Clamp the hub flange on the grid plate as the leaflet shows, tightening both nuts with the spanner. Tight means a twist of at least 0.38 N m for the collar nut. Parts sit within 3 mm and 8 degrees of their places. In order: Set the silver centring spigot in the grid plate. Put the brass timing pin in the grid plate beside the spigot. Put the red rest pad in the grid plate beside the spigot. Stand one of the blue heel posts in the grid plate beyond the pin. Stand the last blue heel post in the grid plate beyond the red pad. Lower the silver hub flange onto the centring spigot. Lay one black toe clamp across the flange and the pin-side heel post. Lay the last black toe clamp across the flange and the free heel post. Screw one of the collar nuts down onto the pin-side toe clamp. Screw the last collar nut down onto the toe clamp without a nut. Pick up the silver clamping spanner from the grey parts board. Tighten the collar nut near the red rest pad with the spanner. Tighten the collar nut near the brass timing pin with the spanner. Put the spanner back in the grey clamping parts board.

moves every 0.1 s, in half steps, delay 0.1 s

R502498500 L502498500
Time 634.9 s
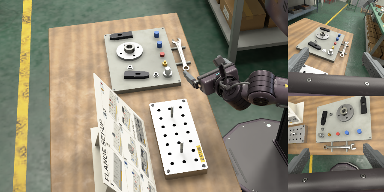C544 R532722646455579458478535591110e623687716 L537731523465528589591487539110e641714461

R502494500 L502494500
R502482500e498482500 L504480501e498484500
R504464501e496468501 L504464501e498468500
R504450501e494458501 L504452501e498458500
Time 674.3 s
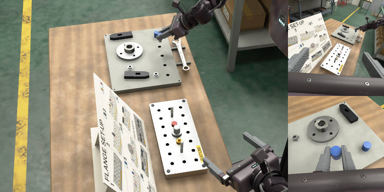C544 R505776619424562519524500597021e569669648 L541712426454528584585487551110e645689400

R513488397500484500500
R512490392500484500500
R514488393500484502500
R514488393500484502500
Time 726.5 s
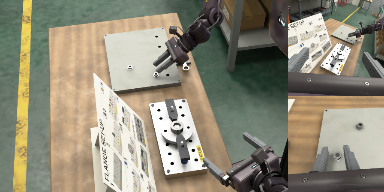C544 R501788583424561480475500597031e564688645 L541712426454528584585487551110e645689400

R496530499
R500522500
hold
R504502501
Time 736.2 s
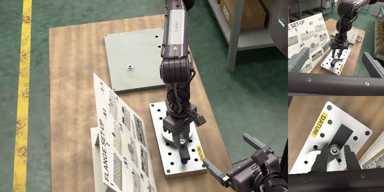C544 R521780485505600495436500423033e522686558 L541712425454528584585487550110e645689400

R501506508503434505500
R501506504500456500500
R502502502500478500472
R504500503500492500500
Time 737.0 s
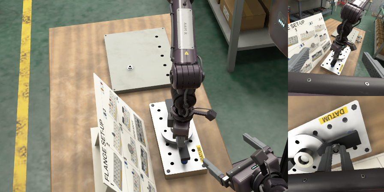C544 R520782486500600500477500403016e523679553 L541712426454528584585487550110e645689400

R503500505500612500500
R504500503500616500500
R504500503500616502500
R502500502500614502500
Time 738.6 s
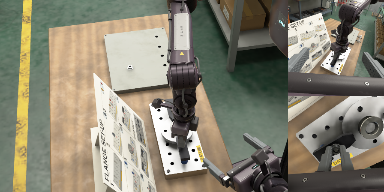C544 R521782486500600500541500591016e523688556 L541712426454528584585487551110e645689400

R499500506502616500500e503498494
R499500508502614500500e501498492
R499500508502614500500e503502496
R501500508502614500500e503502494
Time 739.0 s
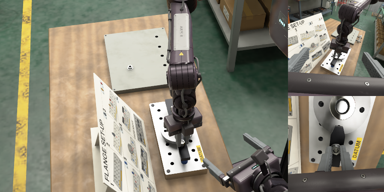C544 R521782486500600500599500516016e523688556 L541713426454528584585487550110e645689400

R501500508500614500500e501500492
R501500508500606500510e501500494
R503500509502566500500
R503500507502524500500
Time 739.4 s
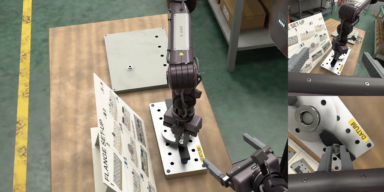C544 R520782486500600500580500440016e523688556 L541712426454528584585487550110e645689400

hold
hold
hold
R502498502500490500500
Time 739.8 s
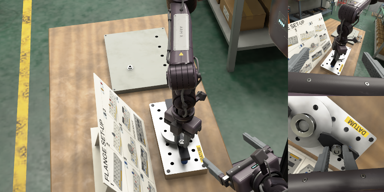C544 R521782487500600500577500436026e523688556 L541712426454528584585487550110e645689400

R502498502500450500500
R502498502500408500500
R502498502500390500500e502468488
R501498504500386498500
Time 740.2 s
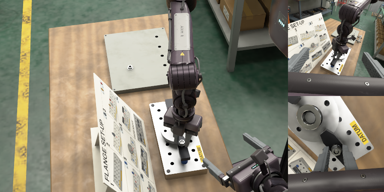C544 R521783486500600500598500479026e523684554 L541712426454528584585487550110e645689400

R501498504500386500500
R502498502500386500500e505466481
R502498502500386500500
R500498502500386500500
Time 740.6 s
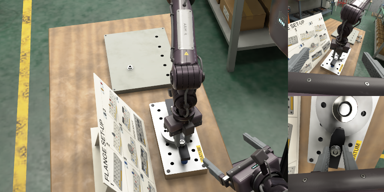C544 R521782486500600500579500561026e524676551 L541713426454528584585487550110e645689400

R499498504500386500500
R501498504500386500500e512464476
R501498504500386500500
R502498502500386500500e509482485
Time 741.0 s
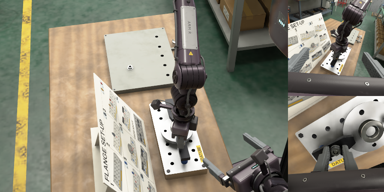C544 R520782486500600500504500600026e526668547 L541712426454528584585487550110e645689400

R504500503500386498500e503500494
R501498504500386498500e500506498
R499498504500386500500e500504498
R500500502498386500500e500506498
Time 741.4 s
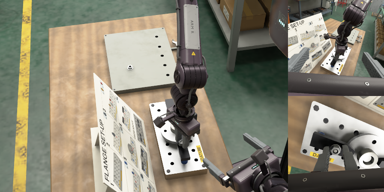C544 R521782486500600500426500567026e526668547 L541712426454528584585487550110e645689400

R502498502500386500500e500502498
R502498502500386500500e503500492
R502498502500386500500e503504492
R500498502500386500500e500506498
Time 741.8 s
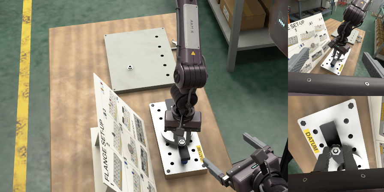C544 R521783486500600500401500487026e526668547 L541712426454528584585487550110e645689400

R501498504500386500500e500506498
R501500504500386500500e503498494
R502498502500386498500
R502498502500392498474
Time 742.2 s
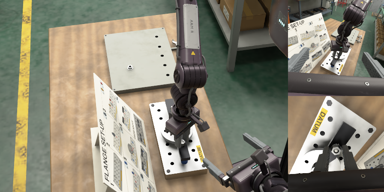C544 R521783486500600500437500422026e526668547 L541712426454528584585487550110e645689400

R502498502500432500500
hold
hold
hold
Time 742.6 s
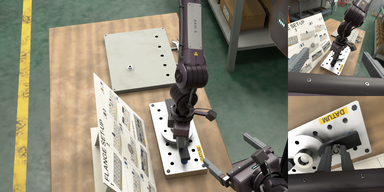C544 R521782486500600500484500401016e528664544 L541712425454528584585487550110e645689400

hold
hold
hold
R501498504500548500500
R501498504500596500500
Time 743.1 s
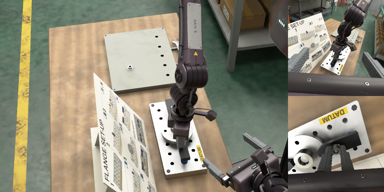C544 R521782486500600500479500402016e527665545 L541712426454528584585487550110e645689400

R501498504500614500500
R501498504500614500500
R501498504500614500500
R501498504500614500500
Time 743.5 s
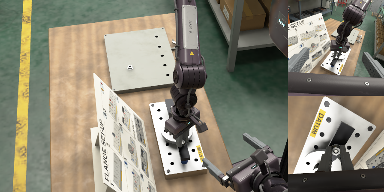C544 R521782486500600500418500442016e525671549 L541712426454528584585487550110e645689400

R501498504500616502500
R501498504500614502500
R501498504500614500500
R499498504500614500500
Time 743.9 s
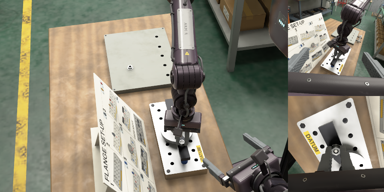C544 R521783486500600500407500536016e523681554 L541712426454528584585487550110e645689400

R499498504500614502500
R499498504500614502500
R499498504500614500500
R499498504500614500500e503510494
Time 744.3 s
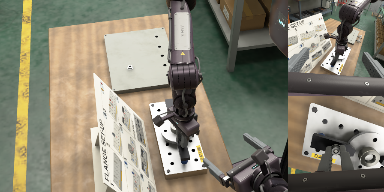C544 R521783486500600500467500594016e523688556 L541712426454528584585487550110e645689400

R499498504500614502500e503502494
R499498504500614502500e502498488
R499498504500616500500e502496490
R499498506500614500500e502500490
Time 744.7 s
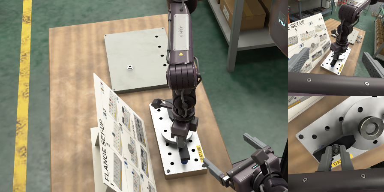C544 R521783486500600500551500586016e523688556 L541713426454528584585487550110e645689400

R499498506502614500500e503500492
R499498506502616500500e504502490
R501498506500614500500e502500490
R501498506500614500500e502500490
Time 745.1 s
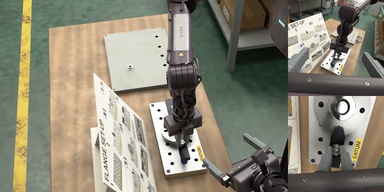C544 R521783486500600500599500515016e523688556 L541712426454528584585487550110e645689400

R501498506500614500500e502500490
R501498506500606500510e503504494
R501498506500566500500
hold
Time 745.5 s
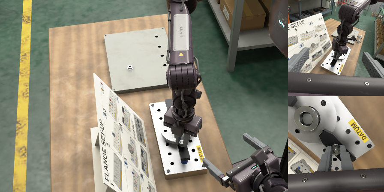C544 R521783486500600500583500445016e523689556 L541712426454528584585487550110e645689400

hold
R501498504500500500500
hold
R504498499500490500500
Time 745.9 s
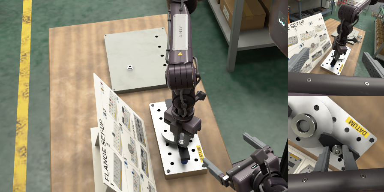C544 R520783487500600500577500436026e523689556 L541712426454528584585487550110e645689400

R504498501500450500500e500480486
R502498502500408500500
R502498502500390500500
R502500502500386500500
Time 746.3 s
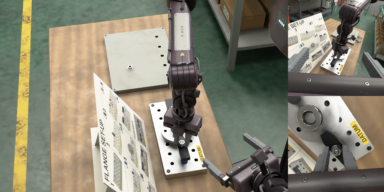C544 R521783486500600500598500479026e523684554 L541712426454528584585487550110e645689400

R501500504500386500500e503468480
R501498504500386500500
R502496502500386500500
R502498502500386500500
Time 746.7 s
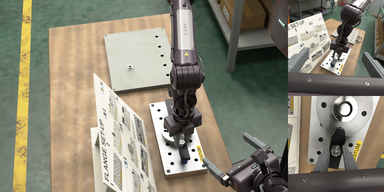C544 R521783486500600500586500552026e524679552 L541712426454528584585487550110e645689400

R501498504500386500500e510466479
R501498504500386500500
R502498502500386498500
R502498502500386498500e509482483
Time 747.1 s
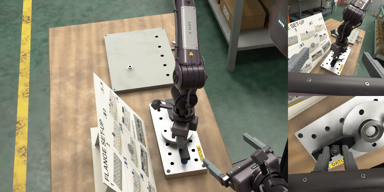C544 R521783486500600500504500600026e526670548 L541712426454528584585487550110e645690400

R500498502500386500500e503494492
R499498504498386500500e500500498
R501500504500386500500e500504498
R501500504500384500500e503504492
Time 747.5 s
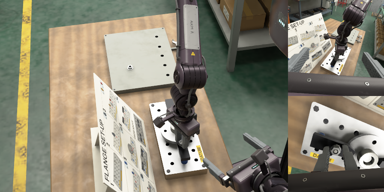C544 R521783486500600500434500575026e526668547 L541712426454528584585487550110e645689400

R502498502500384500500e503504492
R502498502500386500500e500504498
R502498502500386500500e500506498
R501498504500386500500e503500494
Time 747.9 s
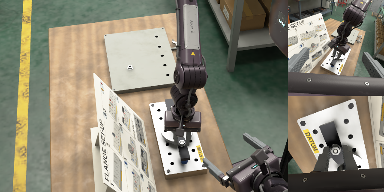C544 R521783486500600500401500487026e526669547 L541712426454528584585487550110e645689400

R501498504500386498500e503498494
R502498502500386498500e503504492
R500498500498386500500
R502500502500394500474
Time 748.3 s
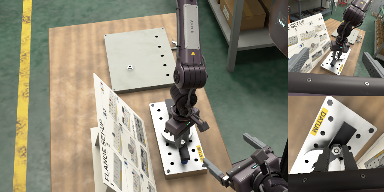C544 R521783486500600500446500416026e526667546 L541712426454528584585487550110e645689400

R501498504500434500500
R502498502500478500500
hold
R501500506500500500500
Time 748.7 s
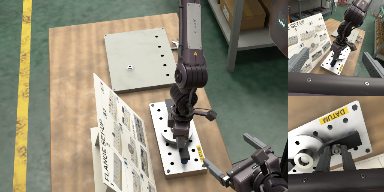C544 R521783486500600500484500401016e528664544 L541712426454528584585487550110e645689400

hold
R501500506500508500500
R501500504500548500500
R501500504500592500500
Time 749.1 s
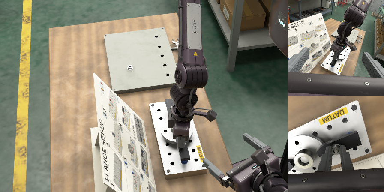C544 R521783486500600500477500403016e527665545 L541712426454528584585487550110e645689400

R501500504500612500500
R501500504500616500500
R501500504500616500500
R501500504500614500500
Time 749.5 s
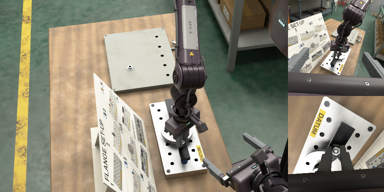C544 R521783486500600500413500451016e524673550 L541712426454528584585487550110e645689400

R501500504500614502500
R501500504500614502500
R501500504500614500500
R499500504500614500500
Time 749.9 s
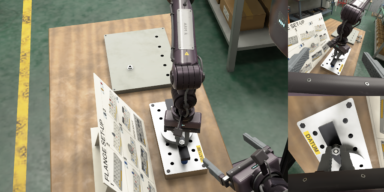C544 R521783486500600500407500536016e523681554 L541712426454528584585487550110e645689400

R499500504500616502500
R499500504500616502500
R499500504500614500500
R499500504500614500500e503508494
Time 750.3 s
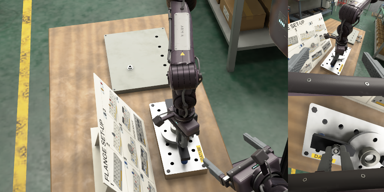C544 R521783486500600500468500595016e523689556 L541712426454528584585487550110e645689400

R499500504500614500500e502498490
R499500504500614500500e502498490
R499500504500614500500e503504494
R499500506502614500500e504502490
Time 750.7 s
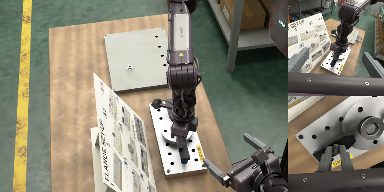C544 R521783486500600500551500586016e523689556 L541712426454528584585487550110e645689400

R499500506502616500500e504498490
R499500506500614500500e503506496
R501500506500614500500e502500490
R501500506502616500500e503498494
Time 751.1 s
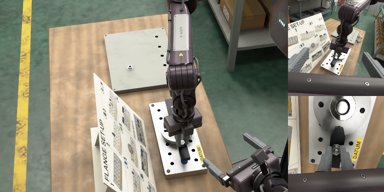C544 R521783486500600500596500527016e523689556 L541712426454528584585487550110e645689400

R501500506500614500500e502502490
R501500506500606500510e501502492
R501500506500566500500
R501500506500524500500
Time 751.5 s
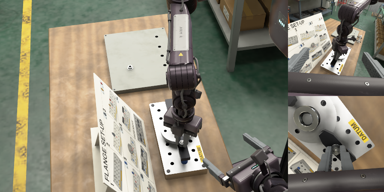C544 R521783486500600500580500440016e523689556 L541712426454528584585487550110e645690400

hold
R502498502500498500500
hold
R504498501
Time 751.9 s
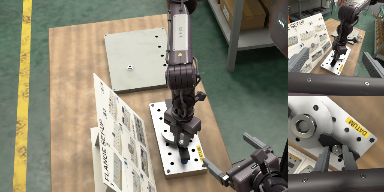C544 R520783487500600500577500436026e523689556 L541712426454528584585487550110e645689400

hold
hold
hold
R501498504500452500500
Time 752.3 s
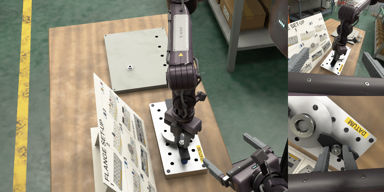C544 R521783486500600500577500437026e523689556 L541712426454528584585487550110e645689400

R502498502500404500500e501470484
R502498502500386500500
R500498502500386500500
R502498502500386500500
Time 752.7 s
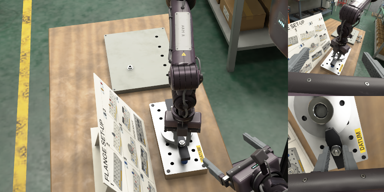C544 R521783486500600500599500511026e523683554 L541712426454528584585487550110e645689400

R502498502500386500500e505468481
R501498504500386500500
R499498504500386500500
R501498504500386500500e510468479
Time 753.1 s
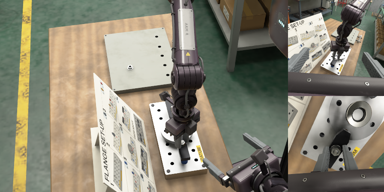C544 R521783486500600500555500583026e524676551 L541712426454528584585487550110e645689400

R502498502500386500500
R502498502500386500500
R502498502500386500500
R502498502500386500500e503492494
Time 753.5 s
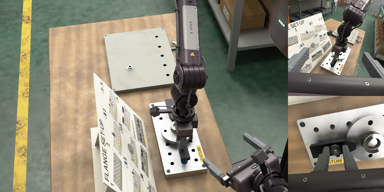C544 R521783486499600500472500596026e526668547 L541712426454528584585487550110e645689400

R501498504500386498500e498512502
R499500504500386498500
R499500504500386500500e503496494
R502498502500386500500e500506498
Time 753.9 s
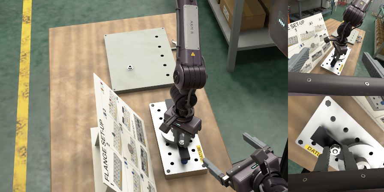C544 R520783487500600500408500540026e526668547 L541712426454528584585487550110e645689400

R504498503500386500500e500508498
R502498502500386500500e500504498
R502498502500386498500e500500498
R499498504500386498500e503504492
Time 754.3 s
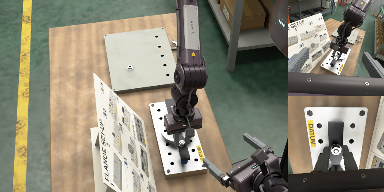C544 R521783486500600500410500456026e526668547 L541712426454528584585487550110e645689400

R499500504500386500500e503504492
R502500502500384500500
R502498502500392500474
R502498502500434500500
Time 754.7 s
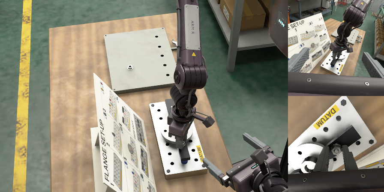C544 R520783486500600500466500406026e527667546 L541712426454528584585487550110e645689400

R502498502500478500500
hold
hold
hold
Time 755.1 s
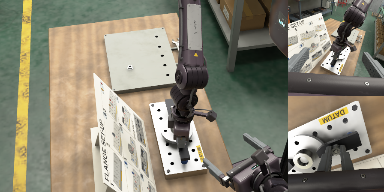C544 R521783486500600500484500401016e528664544 L541712426454528584585487550110e645689400

R501498506500508500500
R501498504500550500500
R501498504500592500500
R501498504498610500500
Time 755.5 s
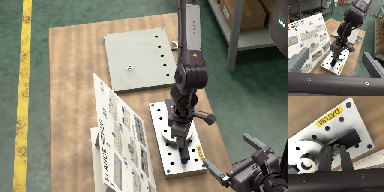C544 R521783486500600500460500409016e527666545 L541712425454528584585487550110e645689400

R501498504498614500500
R501498504500614500500
R501498504500616500500
R501498504500614502500
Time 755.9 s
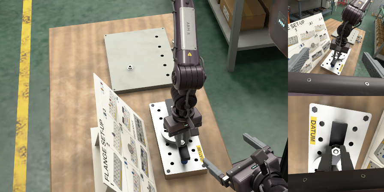C544 R521783486500600500404500471016e524674550 L541712426454528584585487550110e645689400

R501498504500614500500
R501498504500614500500
R501498504500614502500
R499498504500614502500
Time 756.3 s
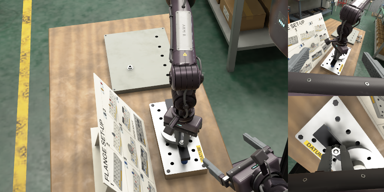C544 R521783486500600500423500564016e523684554 L541712426454528584585487550110e646689400

R499498504500614500500
R499498504500614500500
R499498504500614500500e503510494
R499498504500616500500e503502494
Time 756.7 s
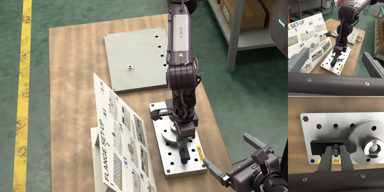C544 R521783486500600500499500600016e523689556 L541712426454528584585487550110e645689400

R499498504500616502500e502498490
R499498504500614502500e501498492
R499498504500614500500e503504494
R501498506500614500500e502498488
